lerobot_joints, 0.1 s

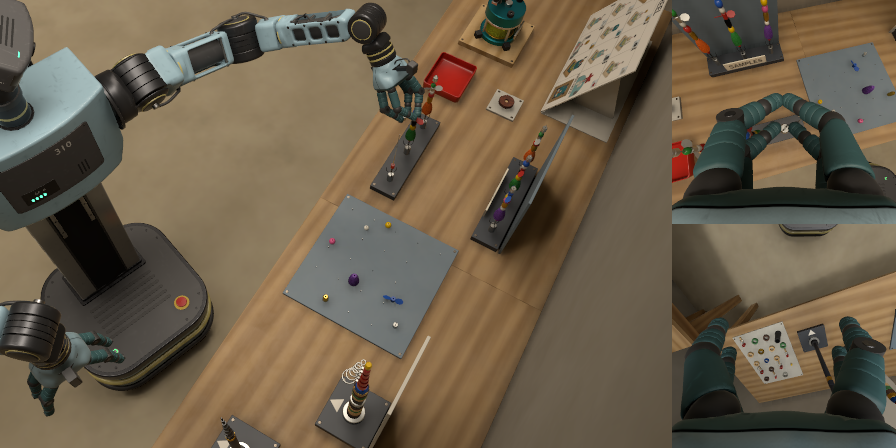R joints 129 33 -111 81 -59 97 134, 499 -172 1132, 0 0 -100, 0 100 0, 112, tips 19 -66 131, 19 66 131, -19 66 131, -19 -66 131. L joints -26 70 60 79 83 -78 65, 426 680 1040, 67 4 -74, 6 -100 1, 0, tips 19 5 131, 19 -8 131, -19 -11 132, -19 13 132. Torso joints 665. Base. Camera 966 -86 2239, -32 34 -88, 66 75 5
{"right_j1.pos": 129.2, "right_j2.pos": 33.3, "right_j3.pos": -110.8, "right_j4.pos": 81.3, "right_j5.pos": -58.7, "right_j6.pos": 97.4, "right_j7.pos": 134.0, "right_grip.pos": 100, "right_thumb_x.pos": 18.6, "right_thumb_y.pos": -65.8, "right_thumb_z.pos": 131.2, "right_index_x.pos": 18.6, "right_index_y.pos": 65.7, "right_index_z.pos": 131.2, "right_middle_x.pos": -18.6, "right_middle_y.pos": 65.7, "right_middle_z.pos": 131.2, "right_ring_x.pos": -18.6, "right_ring_y.pos": -65.7, "right_ring_z.pos": 131.2, "left_j1.pos": -26.1, "left_j2.pos": 69.9, "left_j3.pos": 59.7, "left_j4.pos": 78.8, "left_j5.pos": 82.7, "left_j6.pos": -77.8, "left_j7.pos": 64.6, "left_grip.pos": 0, "left_thumb_x.pos": 18.6, "left_thumb_y.pos": 4.6, "left_thumb_z.pos": 131.0, "left_index_x.pos": 18.6, "left_index_y.pos": -8.2, "left_index_z.pos": 130.9, "left_middle_x.pos": -18.6, "left_middle_y.pos": -10.6, "left_middle_z.pos": 131.7, "left_ring_x.pos": -18.6, "left_ring_y.pos": 13.0, "left_ring_z.pos": 131.7, "t1.pos": 665.0, "forward.pos": 0.0, "left.pos": 0.0, "turn_left.pos": 0.0}

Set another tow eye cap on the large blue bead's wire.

{"right_j1.pos": 129.1, "right_j2.pos": 33.3, "right_j3.pos": -110.8, "right_j4.pos": 81.2, "right_j5.pos": -58.7, "right_j6.pos": 97.4, "right_j7.pos": 134.0, "right_grip.pos": 100, "right_thumb_x.pos": 18.6, "right_thumb_y.pos": -65.8, "right_thumb_z.pos": 131.2, "right_index_x.pos": 18.6, "right_index_y.pos": 65.7, "right_index_z.pos": 131.2, "right_middle_x.pos": -18.6, "right_middle_y.pos": 65.7, "right_middle_z.pos": 131.2, "right_ring_x.pos": -18.6, "right_ring_y.pos": -65.7, "right_ring_z.pos": 131.2, "left_j1.pos": -25.2, "left_j2.pos": 71.3, "left_j3.pos": 60.2, "left_j4.pos": 69.8, "left_j5.pos": 81.0, "left_j6.pos": -77.0, "left_j7.pos": 60.9, "left_grip.pos": 0, "left_thumb_x.pos": 18.6, "left_thumb_y.pos": 2.3, "left_thumb_z.pos": 130.0, "left_index_x.pos": 18.6, "left_index_y.pos": -3.6, "left_index_z.pos": 129.5, "left_middle_x.pos": -18.6, "left_middle_y.pos": -3.7, "left_middle_z.pos": 129.4, "left_ring_x.pos": -18.6, "left_ring_y.pos": 6.0, "left_ring_z.pos": 129.4, "t1.pos": 665.0, "forward.pos": 0.0, "left.pos": 0.0, "turn_left.pos": 0.0}
